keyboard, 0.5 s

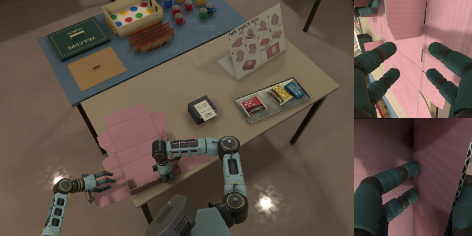R -84 1442 545, 10 97 -21, 41 -23 -88, 0, tips 19 1 128, 19 14 130, -19 13 130, -19 1 126. L -351 1381 506, 74 58 34, -52 82 -24, 36, tips 19 25 131, 19 -27 131, -19 -25 131, -19 25 131. Base. Camera 2224, -2 85 52, 100 2 0

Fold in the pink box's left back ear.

R> r1 w1 L> a75 f10 w63 k2 j4 x1
